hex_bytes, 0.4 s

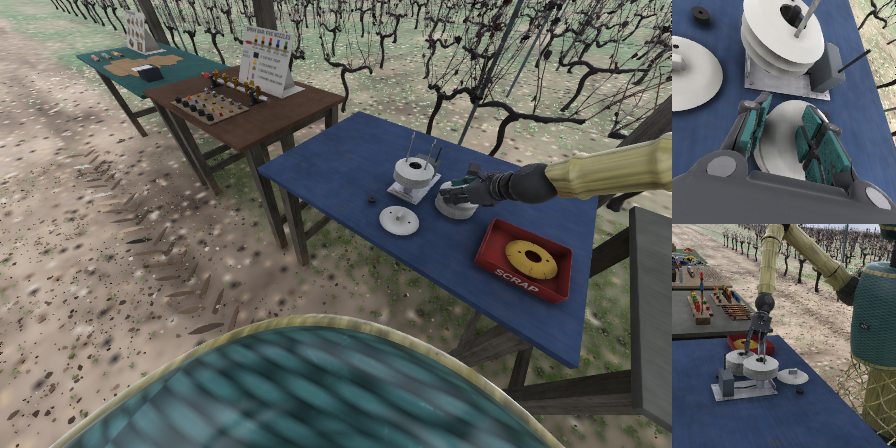R 367 468 533, -25 69 68, 81 -23 54, 43. Base. Camera 557, 0 76 65, 100 0 0

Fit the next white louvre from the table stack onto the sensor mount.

89A82C76D80D8057F9AC0800800800
